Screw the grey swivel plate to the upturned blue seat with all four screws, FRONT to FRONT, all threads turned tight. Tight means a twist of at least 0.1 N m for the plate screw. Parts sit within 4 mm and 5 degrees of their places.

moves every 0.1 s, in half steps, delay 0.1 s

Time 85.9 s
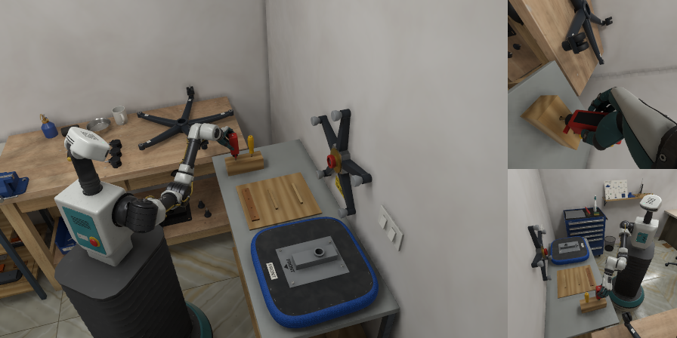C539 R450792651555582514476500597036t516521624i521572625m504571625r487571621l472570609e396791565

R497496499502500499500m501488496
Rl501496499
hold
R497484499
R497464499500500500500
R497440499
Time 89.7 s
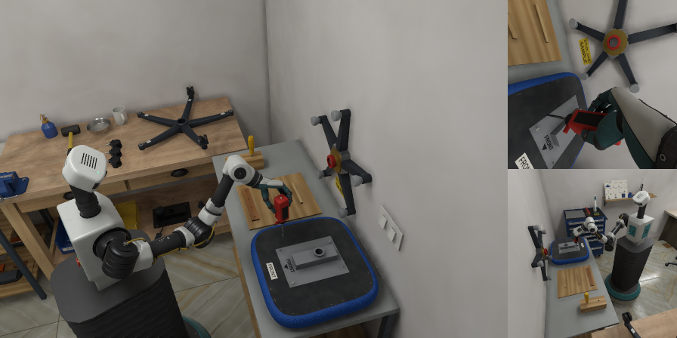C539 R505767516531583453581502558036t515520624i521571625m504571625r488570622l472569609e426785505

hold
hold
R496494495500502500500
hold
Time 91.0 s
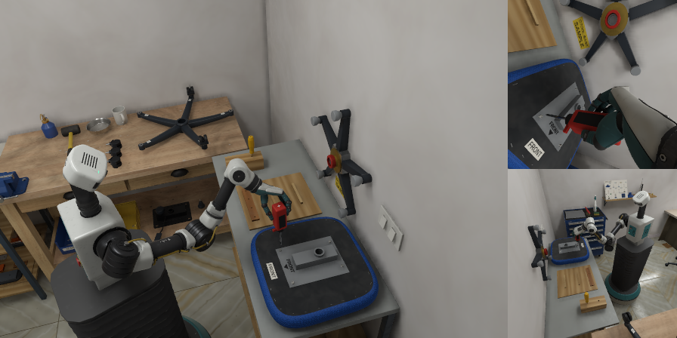C539 R503770507522582448590503543036t515520624i521571625m504571625r488570622l472569609e426788502

hold
hold
hold
Rt497539485r500494498l499502499
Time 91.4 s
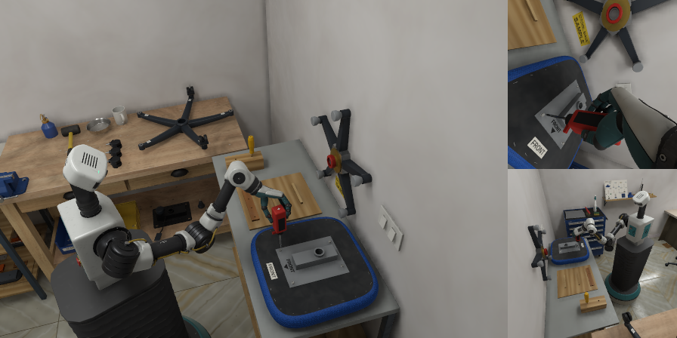C539 R502771506521582447591503541036t515520624i521571625m504571625r488570622l472569609e426789502

Rl499503499
Rt498539485l500503499
Rt500539486i500479494r501492498l501501500
Rt501539486l502498501
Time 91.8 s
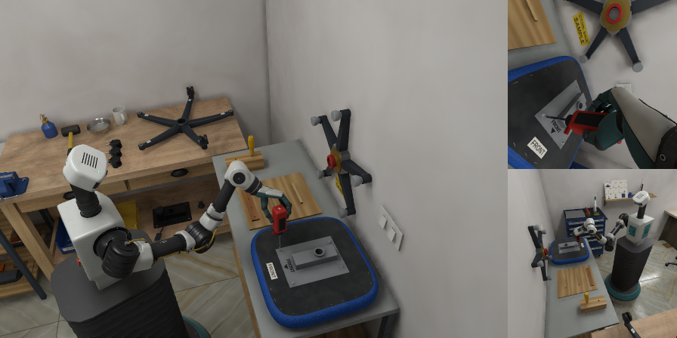C539 R502771506521582447591503541036t512520624i521571625m504571625r487571622l472573608e426789502

Rl501496501
hold
hold
Rl499497499
Rl499496499
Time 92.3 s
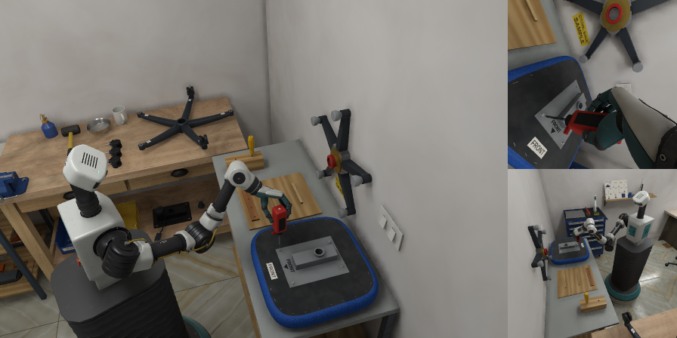C539 R502771506521582447591503541036t513520624i521570625m504571625r488571622l473571610e426789502

hold
Rl501495499
hold
R496498502l502495500
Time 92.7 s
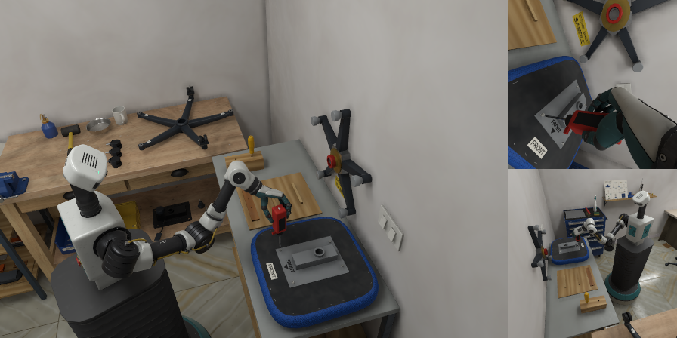C539 R502771506521582447591503541036t513520624i521570625m504571625r488571622l472570609e426789502

R498504501
R500508500
R498506501
R496504502
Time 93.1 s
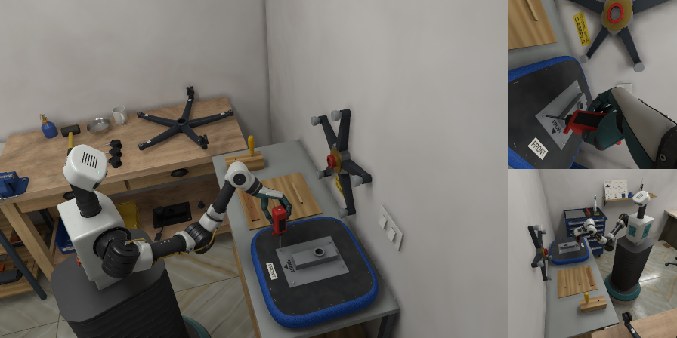C539 R503772506521582447591503541036t514520624i521570625m504571625r488570621l473569609e426789502

R496502502
hold
hold
R496498500
R497504499
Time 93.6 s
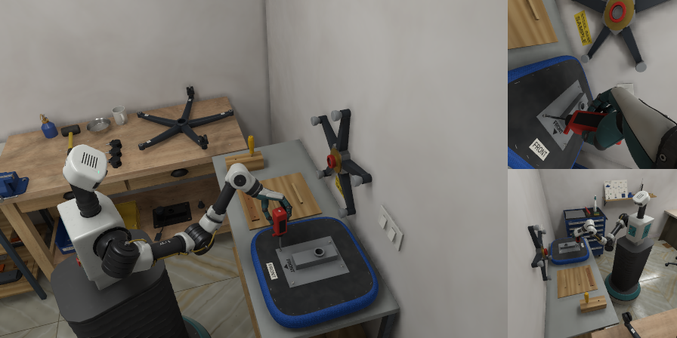C539 R503774507521582447591503541036t514519624i521570625m504571625r488570621l473569609e425790501

R498508501
R496510502
R496512502
R498512501
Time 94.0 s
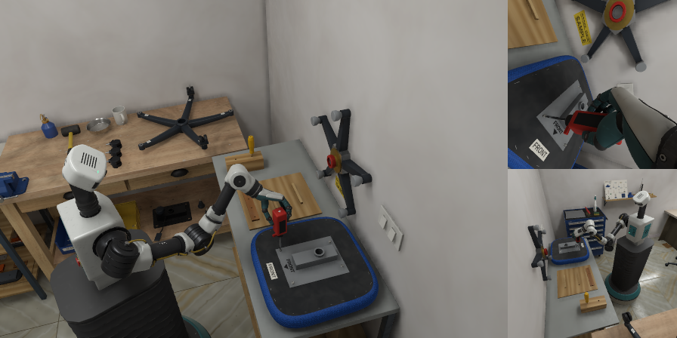C539 R503774506522582447591502541036t513519624i521570625m504570625r488570621l473570609e425791501

hold
hold
hold
hold
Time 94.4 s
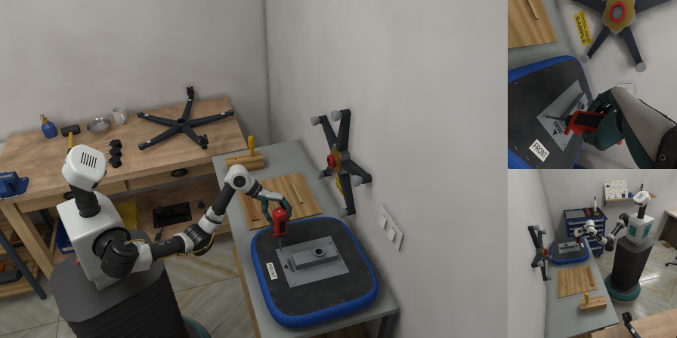C539 R503774507522582447591502541036t512519624i521569625m504570625r487570621l473570609e425791501

R498510501499502503500
hold
hold
hold
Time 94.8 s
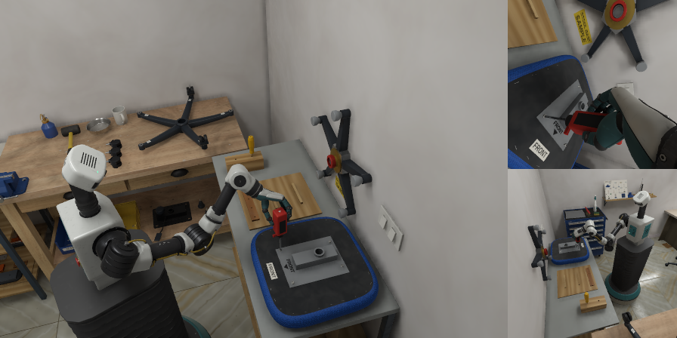C539 R503775507521582447591502541036t512519624i521569625m504570625r488570621l473570609e425791501

R496510500
hold
hold
hold
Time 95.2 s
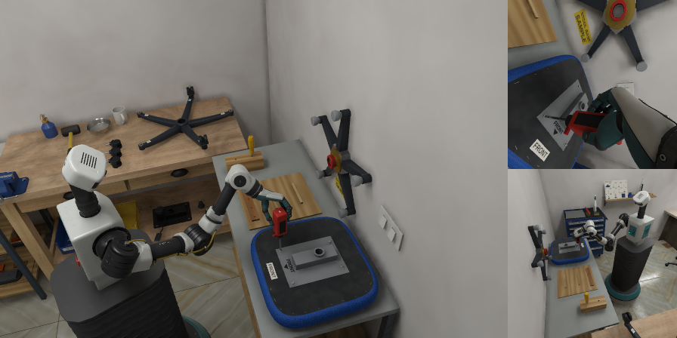C539 R503775507521582447591502540036t512519624i521569625m504570625r488570621l473570609e425791501

R498510501
R497510499501502502500
hold
hold
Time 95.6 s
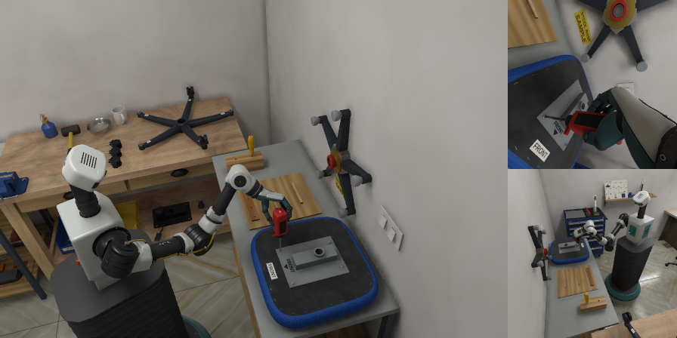C539 R503775507521582447592502540036t512519624i521569625m504570625r488570621l473570609e425791501

hold
R496510500
hold
R496510500
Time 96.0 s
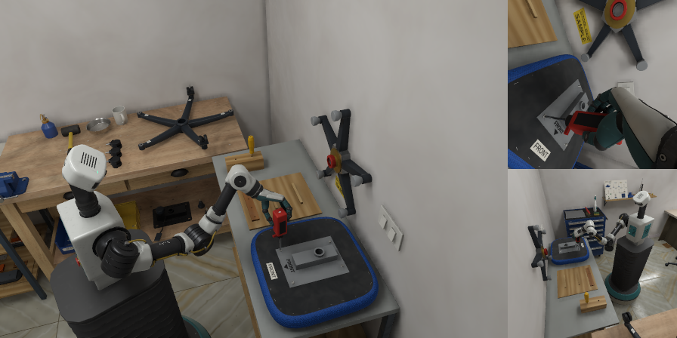C539 R503775506521582447592502540036t512519624i521569625m504570625r488570621l473570609e425791501

hold
R498510501
hold
R496510500
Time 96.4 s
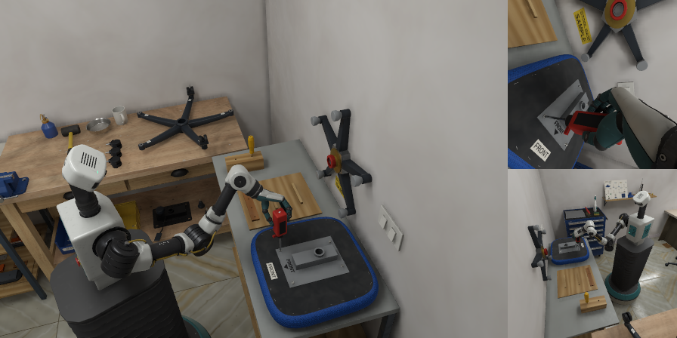C539 R503775506521582447592502540036t512519624i521569625m504570625r488570621l473570609e425791501

R496510500
R497510499501502502500
R497510499
hold
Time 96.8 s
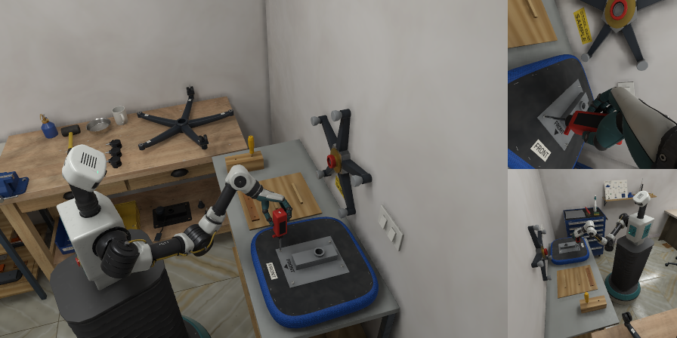C539 R503776506521582447592502539036t512519624i521569625m504570625r488570621l473570609e425791501

R496510500
hold
R496510502499502503500l499500500
hold
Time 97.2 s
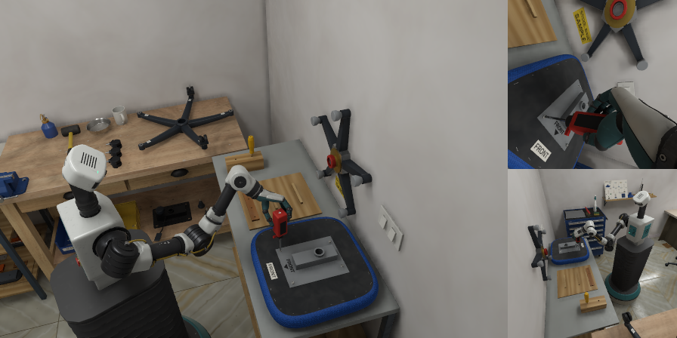C539 R503776506521582447592502539036t509517624i521567625m504569624r488570621l473570609e424792501

R496510502i499484495m500491497
R497494499500500500500t508543486i499486496l499497500
Rm500492498l500495499
Rt509543486l500494499
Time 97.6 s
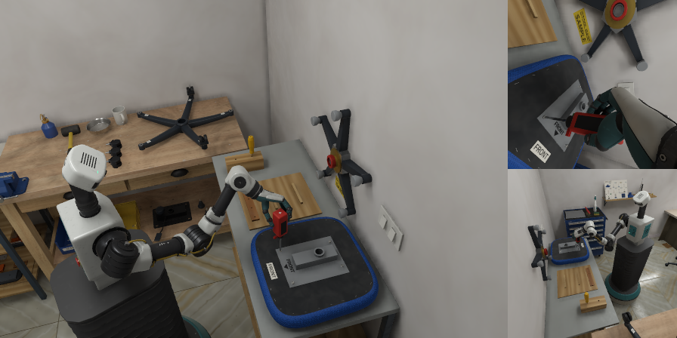C539 R503776507522582447591501541036t507516624i521565624m504568624r488571621l473572609e424792501

hold
hold
R493492499500492500500
R491488500500480500500
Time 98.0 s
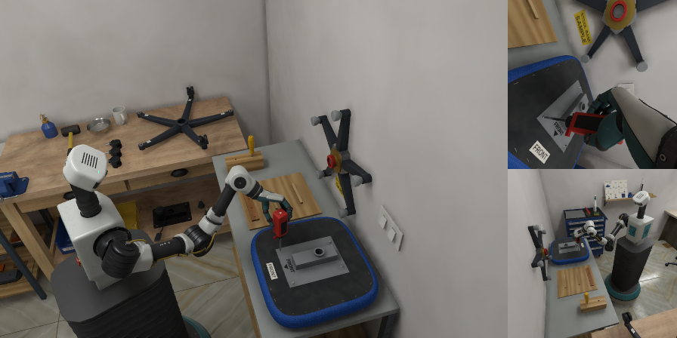C539 R503776507522582448591502541036t507516624i521565624m504569624r488571621l473571609e424792501

R490488498500476500500
R490488498500476500500
R491486500499476498500
R492486502499476498500
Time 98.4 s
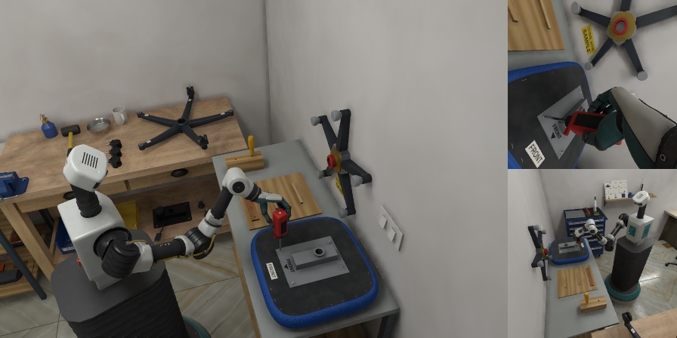C539 R503775506530583452583502556036t512518625i521568625m504569625r488570621l473569609e424794499

R494490501500484500500
R497488499l500502501
Rl501504501
Rl502504501
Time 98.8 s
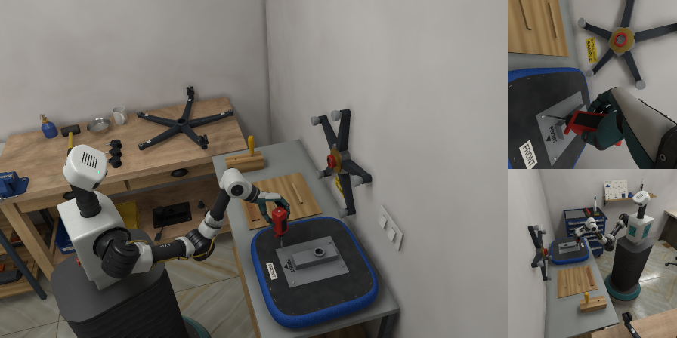C539 R502773506536583456576502565036t513518625i521569625m504569625r488569621l473569609e425794498

R494496501499500498500l501501500
Rl499498500
R495494503
hold
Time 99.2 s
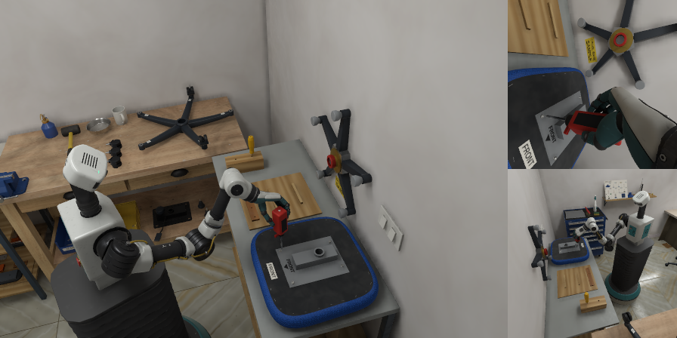C539 R502773506536582456576501565036t513519625i521569625m504570625r488570621l474572610e425794498

R507486501500494500500
R526474498500484500500
R557464494500472500500
R588462493500456500500
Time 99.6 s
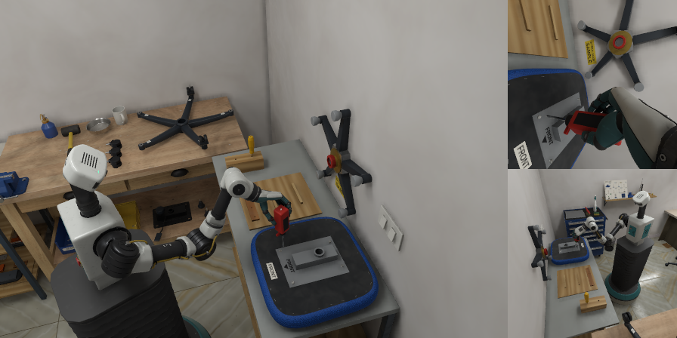C539 R505771506538582458572502569036t513519625i521569625m504570625r488570621l473570610e428793496

R607466490500446500500
R614468487500442500500
R604474485500446500500
R593476481502452499500
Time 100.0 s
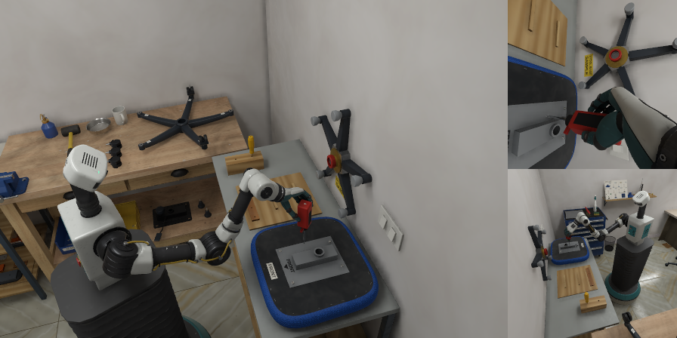C539 R526765505549583473544503590036t513519625i521569625m504570625r488570621l473570610e445782482

R579478479501456497500
R563480456501462497500
R543482423501470497500
R505486415501488497500
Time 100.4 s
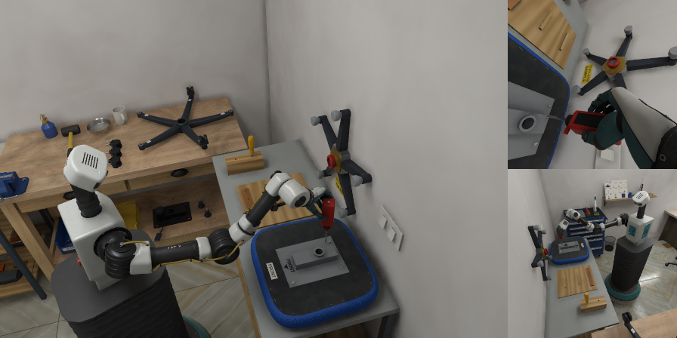C539 R545762500555583490514503599036t513519625i521570625m504570625r488570621l473570610e454765471

R467492432499508498500
R441500453498522501500
R427502455500528500500
R416504452500534500500
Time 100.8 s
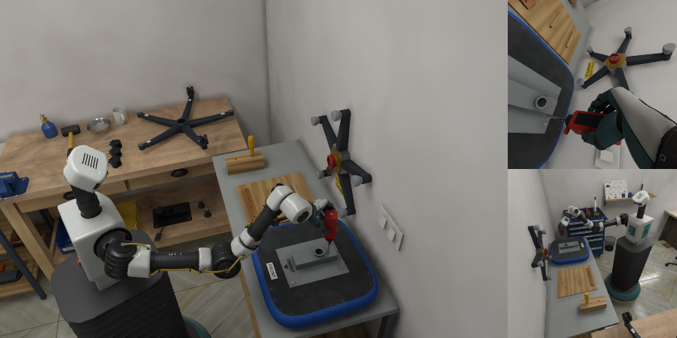C539 R541762485555583489515503599036t513519625i521569625m504570625r488570621l473570610e455771459

R407510452498538501500
R398516452498544501500
R395524453498548501500
R415528463500538500500
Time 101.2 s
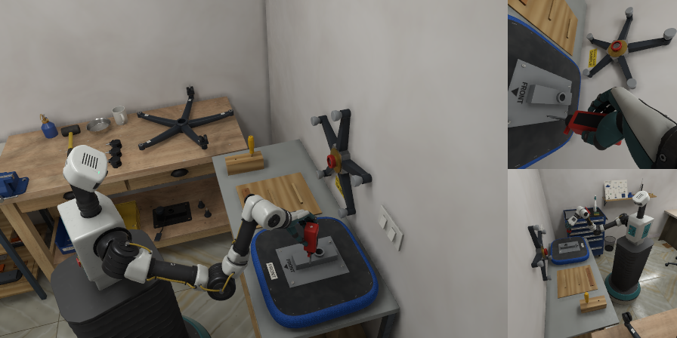C539 R523764474551582474540503591036t513519625i521570625m504570625r488570621l473570610e450787448

R446530475501524502500
R472520489501512502500
hold
hold
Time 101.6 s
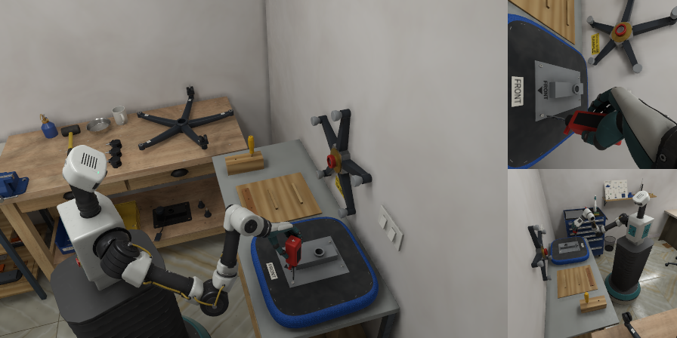C539 R511771468545583466557503582036t513519625i521570625m504570625r488570621l473570610e444795441

R496494502
hold
R496496500
R495502498
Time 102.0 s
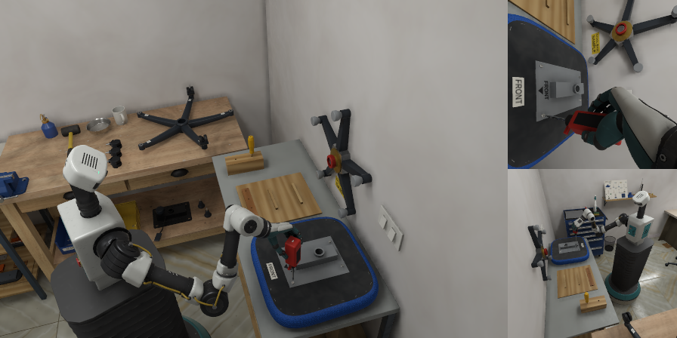C539 R510771468544583466557503582036t513519625i521570625m504570625r488570621l473570610e444795441

R495506498
R496506500
R496504502
R496502502
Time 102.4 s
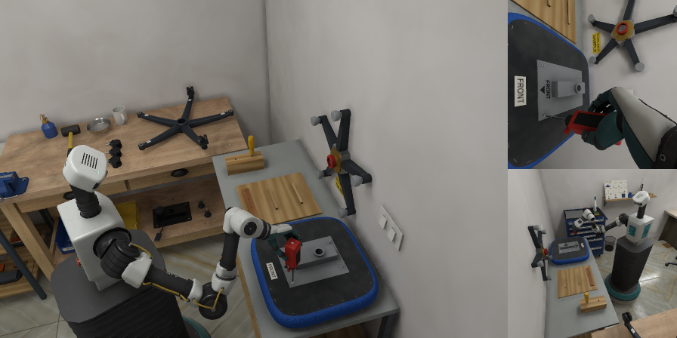C539 R510773467544583466557503582036t513519625i521570625m504570625r488570621l473570610e443796439

R496498502
hold
hold
R496500502
R496506502
